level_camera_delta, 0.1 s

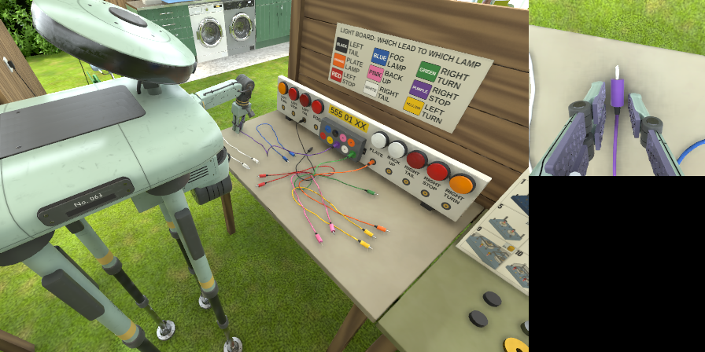R -142 718 1149, -20 98 7, 69 9 72, 24. Base. Camera 1559, -1 68 73, 100 1 0

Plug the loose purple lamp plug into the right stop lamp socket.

R500502500500500500476 B500500500
